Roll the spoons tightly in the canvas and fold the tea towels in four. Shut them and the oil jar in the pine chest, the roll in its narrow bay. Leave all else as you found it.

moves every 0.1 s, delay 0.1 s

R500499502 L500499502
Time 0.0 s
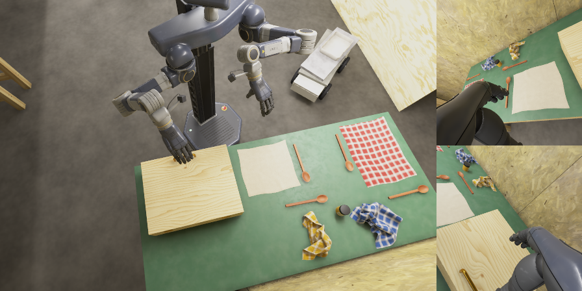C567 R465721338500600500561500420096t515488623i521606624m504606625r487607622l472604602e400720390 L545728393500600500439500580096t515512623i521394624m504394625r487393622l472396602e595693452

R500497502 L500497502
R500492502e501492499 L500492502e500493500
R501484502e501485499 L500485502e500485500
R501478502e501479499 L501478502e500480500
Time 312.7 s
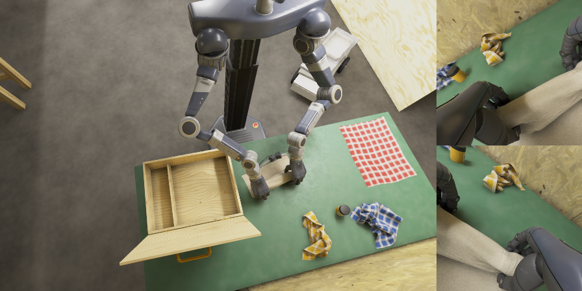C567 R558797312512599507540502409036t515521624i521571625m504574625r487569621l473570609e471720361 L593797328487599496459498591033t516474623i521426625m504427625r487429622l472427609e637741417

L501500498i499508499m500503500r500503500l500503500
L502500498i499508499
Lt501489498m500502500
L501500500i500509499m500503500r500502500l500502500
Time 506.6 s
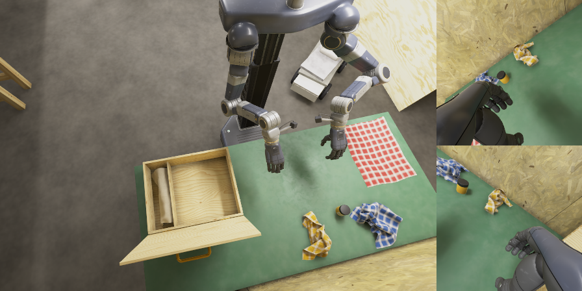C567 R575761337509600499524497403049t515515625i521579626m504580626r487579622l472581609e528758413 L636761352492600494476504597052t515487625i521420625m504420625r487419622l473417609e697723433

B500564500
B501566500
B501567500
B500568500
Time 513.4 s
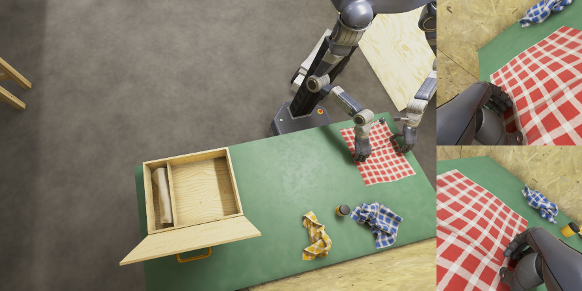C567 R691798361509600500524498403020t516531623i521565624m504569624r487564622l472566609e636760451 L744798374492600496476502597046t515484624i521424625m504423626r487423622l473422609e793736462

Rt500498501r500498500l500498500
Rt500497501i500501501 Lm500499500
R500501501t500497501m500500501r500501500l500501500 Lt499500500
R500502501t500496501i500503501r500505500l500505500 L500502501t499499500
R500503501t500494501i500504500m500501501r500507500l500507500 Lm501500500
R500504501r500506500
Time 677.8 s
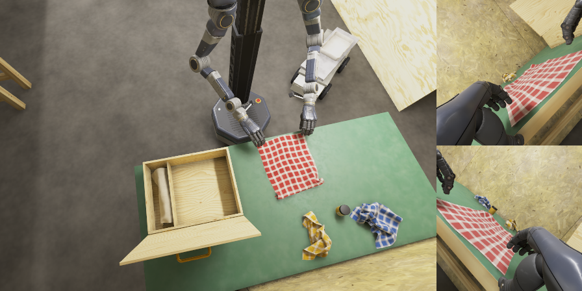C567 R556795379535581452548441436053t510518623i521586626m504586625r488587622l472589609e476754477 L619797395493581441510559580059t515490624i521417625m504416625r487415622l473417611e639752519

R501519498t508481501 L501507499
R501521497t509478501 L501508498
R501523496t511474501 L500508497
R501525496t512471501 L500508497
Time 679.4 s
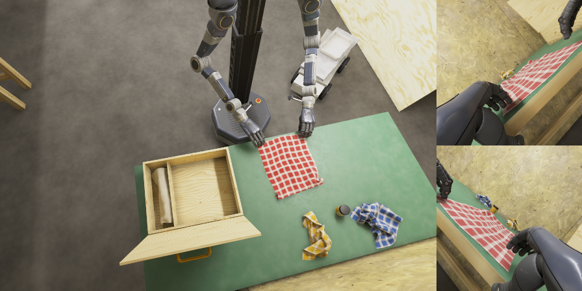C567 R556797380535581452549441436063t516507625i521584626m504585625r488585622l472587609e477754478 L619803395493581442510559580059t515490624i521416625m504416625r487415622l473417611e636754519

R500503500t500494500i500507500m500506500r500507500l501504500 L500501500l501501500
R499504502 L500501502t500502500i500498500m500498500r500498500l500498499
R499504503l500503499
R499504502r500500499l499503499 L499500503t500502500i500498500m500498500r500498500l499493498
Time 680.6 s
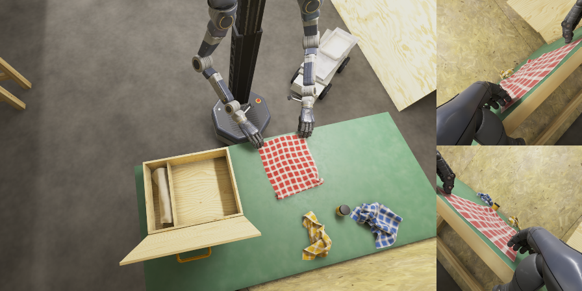C567 R556803380536580452548441435073t515503625i521590626m504590625r488591621l472593608e479755480 L619804396493581442510559580070t515495624i521411625m504411625r487410622l472409609e635754520

hold
L500500501
hold
hold
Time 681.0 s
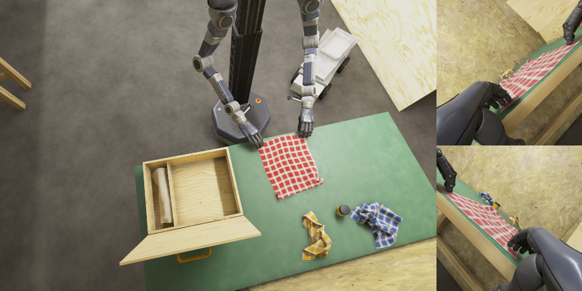C567 R555804380536580452548441436072t515503625i521590626m504590625r488591621l472593608e480756480 L619805396493581442510559580071t515496624i521410625m504410625r487410622l472408608e635754520

Ll500501501
R499500501 Ll500499500
R499501501 Ll500500501
R500502501
hold
L500500501
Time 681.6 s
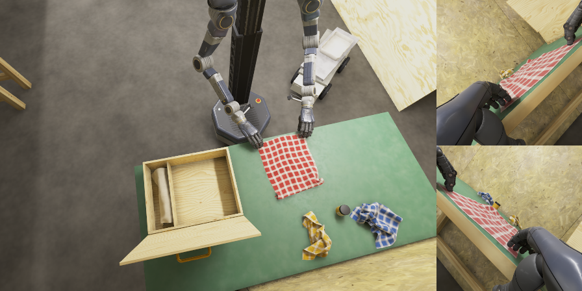C567 R555805380535580452548441435073t515503625i521590626m504591625r488591621l472593608e480756480 L619805396493581442510559580071t515496624i521410625m504410625r487410622l472408608e635754520

R500500501 Ll500501501
R500501501
Ll501500500
R499502501 Ll500499500
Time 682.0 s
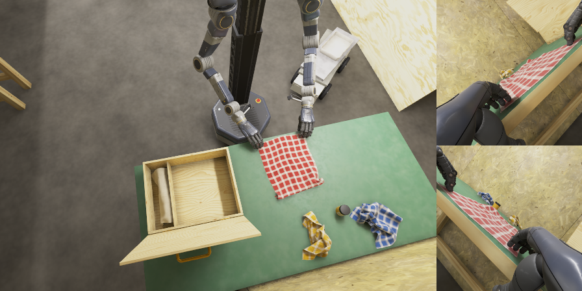C567 R555805380536580452548440436073t515503625i521591626m504591625r488591621l472593608e480756480 L619805396493581442510559580072t515496624i521410625m504410625r487410622l472409609e635754520

hold
Rm500499500
Ri500499500
hold
Rm500498500
R500501501t500502500i500497500m500497500r500498501l500498501 Lt500498500i500502500m500502500r501502500l500501500
R500501501500500500500t500506500m500498500r500495501l500495501 L499500501499500500500t501494500i500504500r501506500l500505501
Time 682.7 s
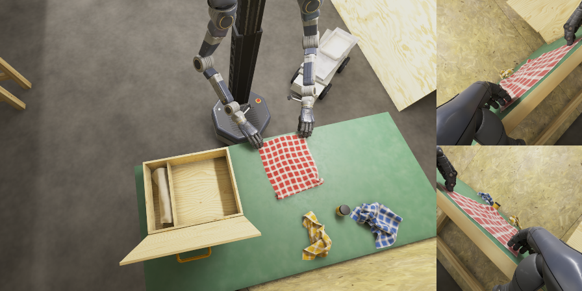C567 R555805380536580452548440436073t515503625i521591625m504591625r488591621l472593608e480756480 L619805396493581442510559580072t515496624i521410625m504410625r487410622l472409609e635754520

Rt500501500i500498500r500498500l500497501 Lt500499500i500503500r500502500l500503501
R500501502500500500500t500503500i500497500r500495500l500496500 L499499502498500500500t500496500i500503500m500502500r500506500l500503499
R501501502499500500500t500513500i500491501m500495500l500497500 Lt501486499i500509500m500505499r500505500l499501499
R501500502t500504500i500494500 L499500501498500500500t500496500i500504500m500505500r500503500l500500499
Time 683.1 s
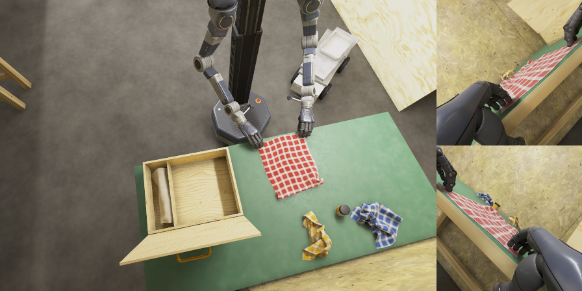C567 R556805380536579451547439437066t515509625i521589625m504590625r488585622l472586609e481756481 L619804396492579440510561579061t515490624i521414625m504413625r488416622l473416610e633755520

R500500502500500500500t500503500m500495500r500497500l500498500 L499500501t500494500i500506500m500503500r500504500l500502500
R499501502500500500500i500501500m500495500 L499500502499500500500t499503500i500503500m500503500r500501500l500500499
R499501502499500499500t500501500m500495500r500497500l500498500 L499500502499500500500t500501500m500503500r500502500l500501500
Rm500495500 L499500502499500500500t500498500m500501500r500503500l500502500
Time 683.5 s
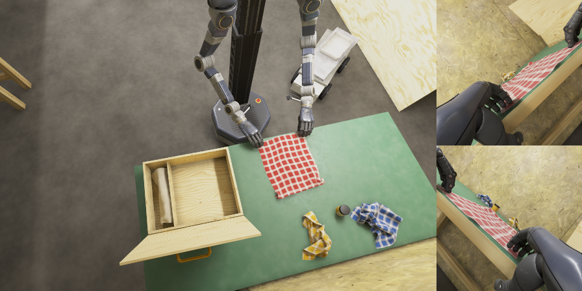C567 R556805381537578450547438438060t515512625i521588625m504587625r488582622l473584609e482756482 L619804397492578438510563577055t515487624i521417625m504416625r488419622l473417609e631756521

R500500503499500499500t500503500r500497500l500497500 L499500502499500500500t501490499i500505500m500502500l500503500
Rm500495500l500498500 L499499502498500500500t500499500m500505500r500501500l500502500
R499500503499500499500t500503500m500495500r499497500l500497500 L499499503t499500500i500505500r500501500l500502500
L499500503499500500500t499503500i500504500m500505500l500501500
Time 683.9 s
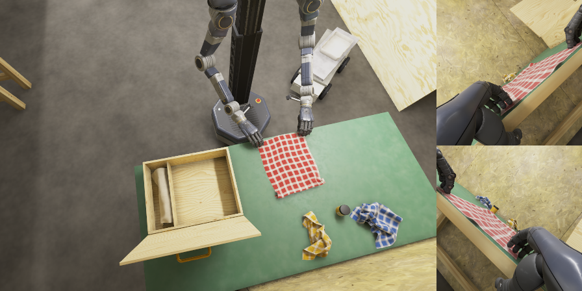C567 R556805381539577449546436439057t515515625i521589626m504585625r488579622l473581609e482757483 L618804397492577436510564576049t515483624i521420625m504419625r488421622l473420609e629756522

R500499502499500499500t500503500m500495500r500497500l500497500 L499500502498500500500t500495500i500502500m500501500r500503500l500502500
R500499503m500495500 L499500502t500499500m500501500r500502500
R500499503499500499500t500503500m500495500r500497500l500497500 L499499502499500501500t500496500i500503500m500502500r500503500l500503500
Rm500495500 L498499502499500501500t501487498i500509499m501505499r500503500l500503500
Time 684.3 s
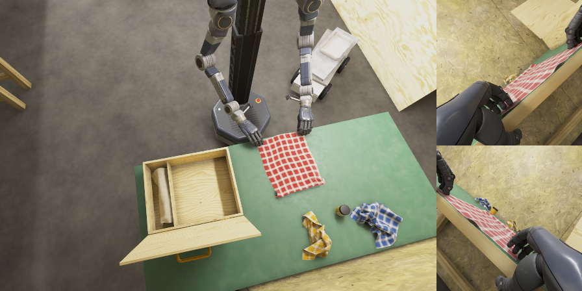C567 R556804382540575447545434440053t515517625i521589626m504582626r488576622l473578609e483757484 L618804398492575434510566574046t515481624i521421625m504420625r488424622l473422609e628756522

R500499502499500499500t500504500m500495500r500497500l500497500 L498499502498500500500t500498500i500505500m500505500r500503500l500503500
R499499503m501494500 L499499503i500505500m500505500l500502500
R499500503499500499500t500504500m501494500r500497500l500497500 L499500503499500500500t499504501i500504500m500504500r500503500l500503500
R500499503498500499500 L499499502499500500500i500505500m500505500
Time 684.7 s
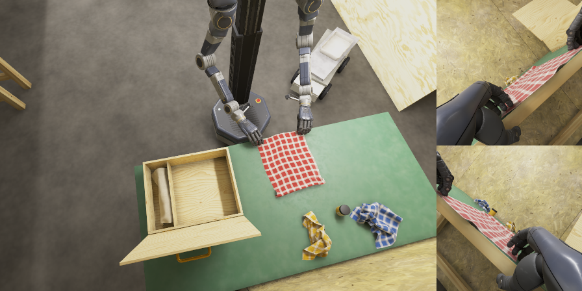C567 R556804383541574446544433441047t516521625i521589626m504579626r488573622l473575609e483757485 L617803398492573433510568573038t515478624i521425625m504425625r488427622l473425609e626757523

Rt499503500m500494500r500497500l500497500 L499499502498500500500t500497500i500502500m500501500r500503500l500503500
R500500502499500499500m500493499 Lt501487497i500507499m500504499r500503500l500503500
R500499503499500499500r500498500 L499500502499500500500t500498500i500504500m500504500r500501500l500501500
Rm500498499r500506500l500506500 Lt501490498i500507499m500504499r500503500l500503500
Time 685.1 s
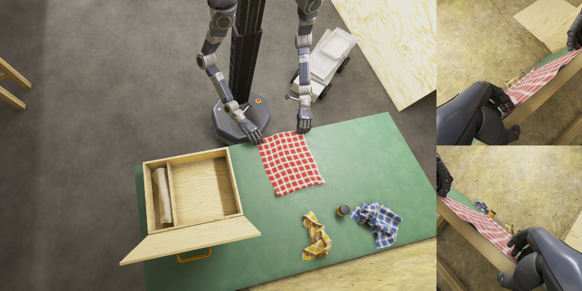C567 R556803383542572445543431442043t515524625i521589626m504576626r488571622l473573609e484757486 L617803398492572431509569571029t515471623i521428625m504427625r488431622l472428609e625757524

Rt501511497i500494500m500496498r500506500l500506500 L500500502t500505501i500501500m500501500r499500500l500499500
Rt500501500i500495500m500495500r500499500l500498500 Lt500497500i500504500m500502500r500503500l500503500
Rt500498500i500489500m500495500l500495500 Lt499507501i500502500m500502500r500499500l500499500
Ri500489500m500495500 Lm500503500
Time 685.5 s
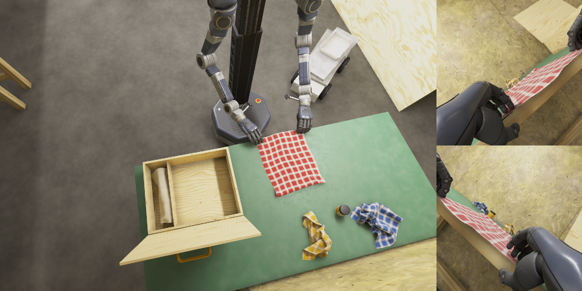C567 R556803383542572445543431442036t515527624i521583626m504573626r487572622l473573609e484757486 L617803399492572431510570571027t515471624i521429626m504429625r488432622l472430609e625757524

Ri500488500 Lt500505501r500498500
Rt501508499i500498500m500496499 Li500503499m500503500
Rt502522494i500494498m500492498r500499500
R500501501500500500500t502518495 L500501501500500501500i500503500m501504500
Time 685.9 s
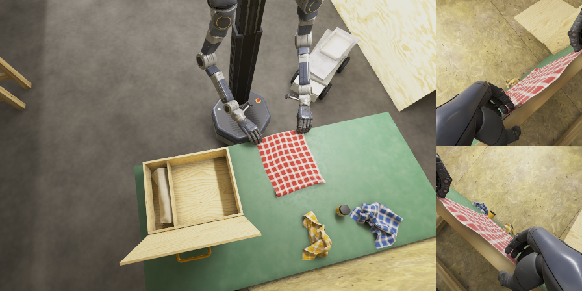C567 R556803383542572444543431442030t515528624i521574626m504573626r487570622l473572609e484757486 L617803399492572431510570571031t515476624i521430625m504429625r488431622l472429609e625757524

R500501502499500500500t500502499i500497500m500495499r500501500l500501500 L499500502499500501500
R500501503t499488503m500498500r500501500 Lt500497500i500501500m500502500r500505500l500505500
R500500502499500499500t498483504e498499500 L499500502499500500500t500499500i500502500m500502499r500501500l500501500e503499500
R500500502t499493502i500501500m500499500r500496500l500496500e497499499 L499500502t500498500m500503499r500501500e505498500
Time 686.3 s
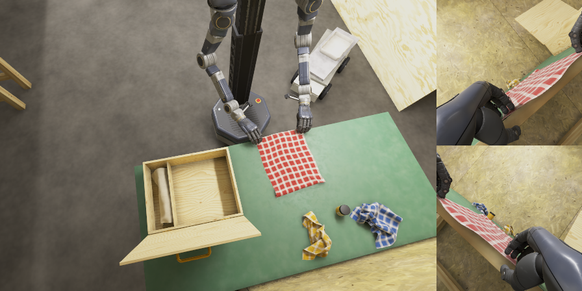C567 R556803384542571443543430443024t516532623i521571625m504572626r487571622l473573609e485757487 L617802399491571430509571570029t515474625i521431626m504431626r488433622l472431609e624757524

R500499503499500499500t500496501i500497500m500496500r500498500l500498500e497499499 L499499502499500501500i500502500m500503499e503499500
R500499503499500499500t500501500i500499500m500499500r500495500l500495500e498499500 L499499503498500501500t500497499i500503499m500502499r500505500l500505500e502499501
R500498503499500499500t501509498i500495499m501497499e498499500 L499499503498500500500t501490498i500506499m500503499e502499501
R500498503499500499500t500502500i500497500m500495499r500498500e498499499 L499498502498500500500t500497499i500502499m500501500r500505500l500505500e502499500
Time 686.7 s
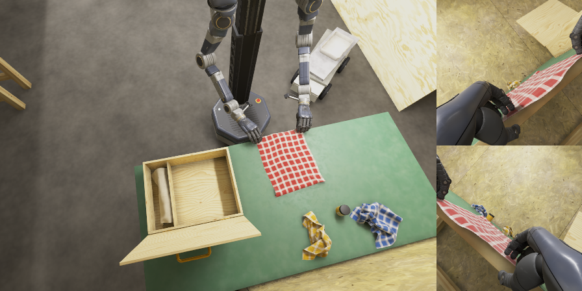C567 R557803385543569442542428444028t515527624i521570625m504571626r487567622l472569609e483757487 L616802400490569428508572568025t515472624i521433625m504433625r488435622l472433609e626756525

R500498502498500499500t500506499i500497500m500497499r500498500l500498500e497499499 L499498502t501488497i500507498m500503499e502499500
R500499502t501512497i500493499m500495499r500498500l500498500e497499499 L499498502499500500500t499503501i500499500m500499500e502499501
R499498503499500499500t500498500i500498500m500499500l500498500e497499499 L499498502498500500500t500493498i500504499m500502499l500501500e502499501
R500498503499500499500t501508498i500494499m500497500r500497500l500497500e498500500 L499498502t499506502i500499501m500501501r500498500l500498500
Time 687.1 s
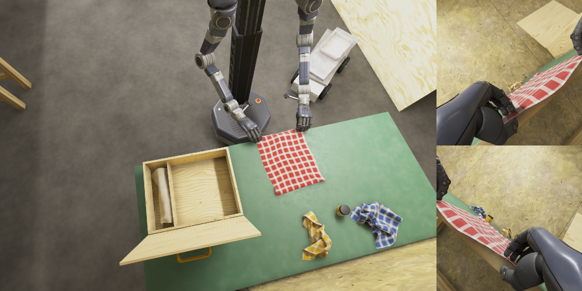C567 R557802385544568441540426446012t516537622i521564625m504565625r488564622l472566609e482756486 L616802400490567426508574567016t515466623i521437624m504434624r488438622l472436609e627756525

Rt499493502i500499501m500498501r500500499l500499500 Lt500495499i500502500m500501500r500500499l500501500
Rt500503500i500498500m500499500r500498500l500498500 Lt501486495i499506498m500503499r500501500
Rt501511497i500493498m500496499r500497500l500497500 Lt503477491i499511496m500506498r500502500l500503500
Rt501515495i500492497m500496498r500496500 Lt499509502i500498501m500501501r500498500l500498500
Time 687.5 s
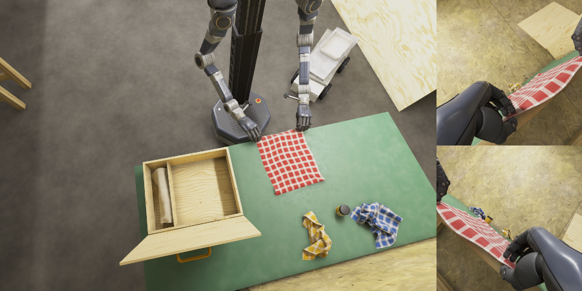C567 R557802386544567441540426446012t516536623i521563625m504564625r488562622l472564609e482756487 L616801400490567426508574566003t516457620i521441623m504437624r488438621l472437609e627756525

Rt500507498i500495498m500497499l500497500 Lt499517505i501494503
Rt500499501i500498500r500498500l500498500 Lt499519506i501494503
Rt499496501i500499500 Lt500507502i500498501
Rt500498501i500498500 Lt500496500i500504500m500503500r500503500l501504500
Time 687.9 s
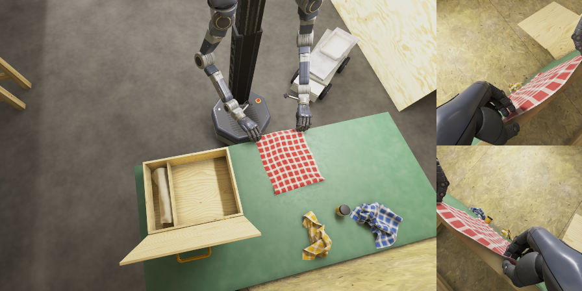C567 R557801386545567441540426446002t516543621i521559624m504561624r488558622l472560609e482756487 L616801400490567426508574566021t515472625i521436626m504437625r488436621l472434609e627756525

Rt501510496i500493498m500496499r500499500l500499500 Lt500490499i500508499m500505500r500504500l501506500
R499501500t503521490i499487495m501493498 Lt500492499r500504500
Rt503523488i499485494m501492497r500499500 Lt500494500i500507500m500505500r500504500l500505500
Ri499485494r500499500l500499500 Lt500496500i500506500m500506500r500504500l500505500
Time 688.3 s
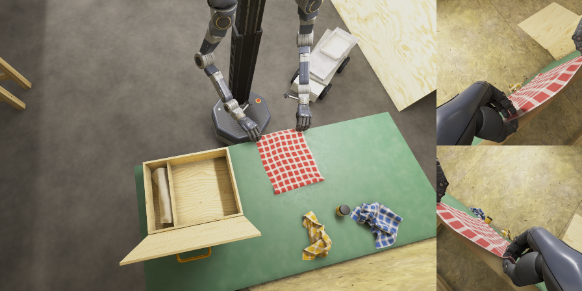C567 R557801385545567440540426447000t516547620i521559624m504560624r488557622l472559609e482756486 L616801400490566426508575566007t515463624i521441626m504440626r488441621l473441609e627756525

Rt503520489m500492497r500499500 Lt500496500i500507499m500506499r500504500l500505500
Rt503520489i500484494r500499500l500499500 Lt500495500i500509498m500507499r500504500l500505500
Rm500491497r500499500l500499500 Lt500495500i499505499m500503499r500504500l500505500
Rr500499500l500499500 Lt500493500r500505500l500505500
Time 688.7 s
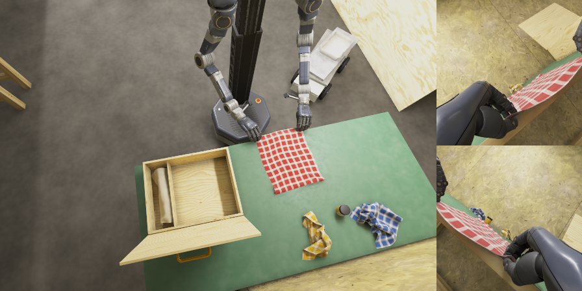C567 R557801386545567440540426447000t516549620i522559624m504560624r488556622l472558609e482756486 L616800400490566426508575566002t515461625i522444627m504443627r487445621l472446609e627756525

Rt503518490i498483494r500498500l500498500 Lt500493499r500505500l500504500
Rt503518490 Lt500492498i499508498m500505498r500506500
Ri497483493m500491496 Lt501478492i499517494m501511496
Rr500499500l500499500 Lt503466484i498524490m501514494r501505498
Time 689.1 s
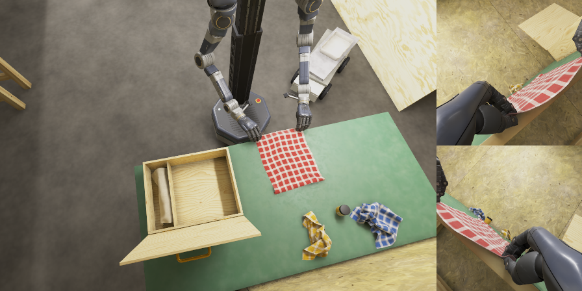C567 R557801386545567440540425447000t516550619i523558625m504559624r488555622l472557609e482756486 L616800400490566426508575565000t516459626i521444627m504442627r487449622l472451609e627756525

Rt503518490m501490497 Lt504463482i498525489m501515494r501506497
Rt504516491i499484493m501491497 Lt502468486i497522491m500513495
Rt503512495i499486495m501493498r500496498 Lt501474489i498519492m500511495r501503498
Rt503511495i499487495 Lt501479492i498516494m501510496r501503499
Rt502509496i498488496 Lt500485495i497513496m501508497r501502499
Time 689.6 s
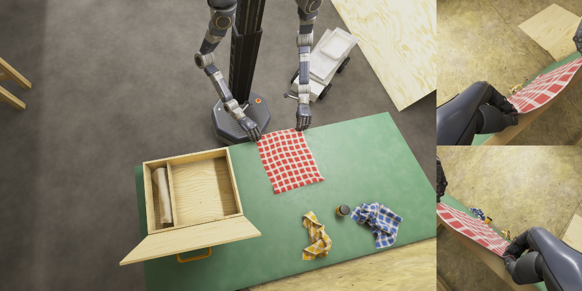C567 R557801386545567440540425447000t515550619i522558625m504559625r487554621l472556609e482756486 L616800400490566425509575565000t516458626i524446627m503444627r487451621l472451609e627756525

Rt502504498i499490496m500494498r501499500l500499500 Lt499488496i496511496r500501500
Rt501499501i499493498m500496499
Rt501494503i500496499m500498500r501500500
R499502500 L501503501t501487496
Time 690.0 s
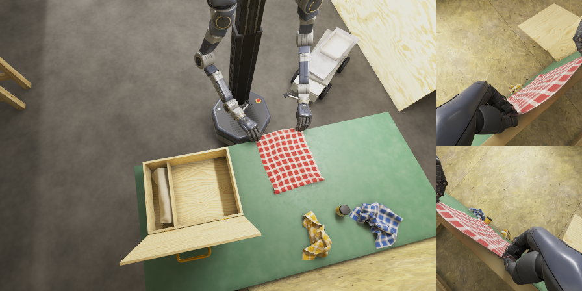C567 R557801386545567440540425447000t514549620i521559625m503559625r488553621l472555609e482756486 L616800400490566425509575565000t515459626i521446627m503444627r487451622l472451609e627756525

R500501500m501497499e497499498 Le505498499
R500500500t501500500e496498497 L501501501
R500499500t501502500i499496499e496498497 L501500501m501507497
R500498501t501503499i499495499m500497499e496499498 L501500501e505498500
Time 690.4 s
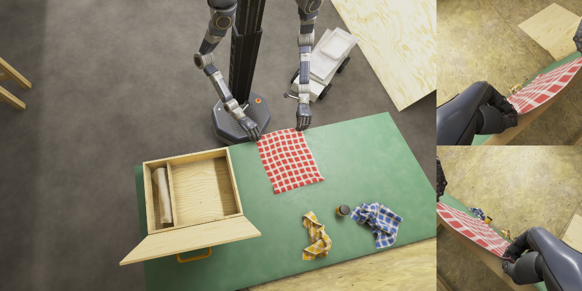C567 R557801385545567441540426446000t515544623i521557625m504559625r488553621l472555609e480756486 L616800400490566426508575566000t515459626i521446627m503444627r487452622l472451609e629755525

R499497501t501505498i499495498e496499498 L501499501t501485495i499511496m501508497r500501500e507498500
R499496501t501506498i500494498m500496499l500499500e496499498 L501498501t501484495i499512496e505498500
R500496501t502508497i500493498e497498498 L500497501t502483495i499513496e504498500
R501495500t502508497m500497499e497498497 L500496501t502482494m501508496r500502499e505498500
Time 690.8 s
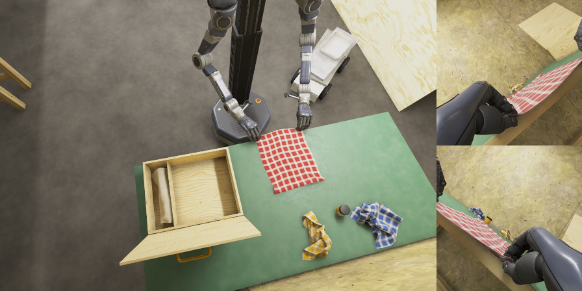C567 R557799385544567441540426446000t515544623i521557625m504556625r488553621l472554609e479755485 L616799400490567426508574566000t515460626i522446627m503445627r487453622l472451609e631755525

R501494500t502510496i499492497l500499500e496499497 L500494500t502480493i498514495m501508496e505498500
R500493500t502511496i499491497m500497499 L500493500t502479493m501508496
R500493500t502512495 L500493500t502478492i498515494r501501500
R500493499t502513494i499490496m500496498r500499500 L500494500t502477492i499516494m501506497
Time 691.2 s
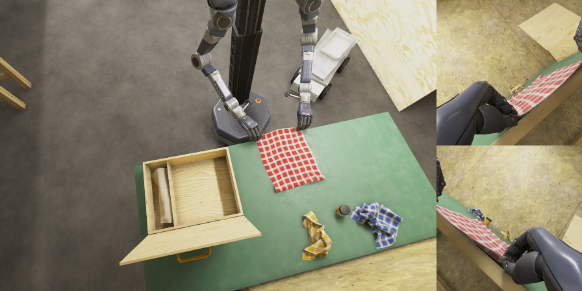C567 R557797385544567441540426446000t515544623i521556625m504555625r488553621l472553609e477755484 L616797400490567426508574566000t515459626i521446627m504448626r487454621l472451609e633754526

R500492499t502515494i499489496 L500494500t502476491m501507497
R500492500t502516493 L500493500t502475491
R500494500t503517493i500488495m501496498r500499499 L500494500t502474490i495517493m500507497
R500496500t503517492m501495498 L500496501t502473489
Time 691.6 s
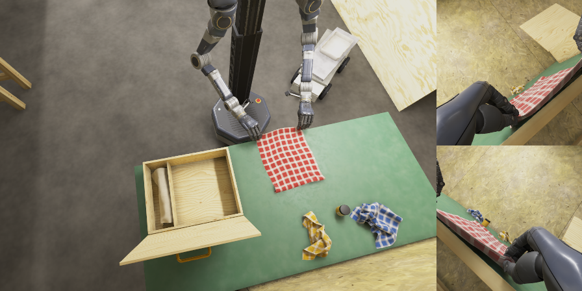C567 R557794384544567441540426446000t515545623i520556626m504555625r488552621l472553609e477754484 L616794399490567426508574566000t516458626i525447626m504449626r488455621l472451609e633754526

Rt503518492i499487495 Lt503472488i496518492m500508496r500501499
Rt503519491 Lt505471488i500520492
Rt503520490i499486494m500494497 Lt505470487
Rt503521490l500499500 Lt503470487i495520491m502508496
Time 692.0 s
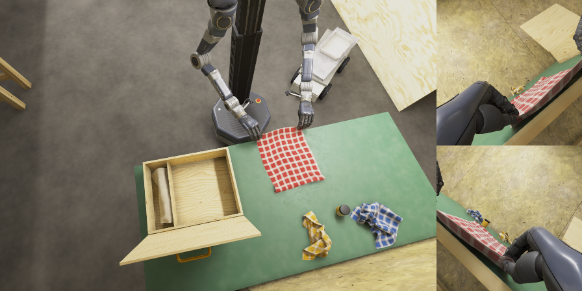C567 R557794384544567441540426446000t515545622i521556625m504555625r488552620l472553609e477754484 L616794400490567426508574566000t515455625i525448626m503450625r488456620l472451609e633754526

Rt503522489i499485494 Lt503470486
Rt503523488i498485493m501493497 Lt504469486i495520491
Ri498484493 L499499500t505469485i497523490m501509495
Rt504524487i499483493 Lt506468485
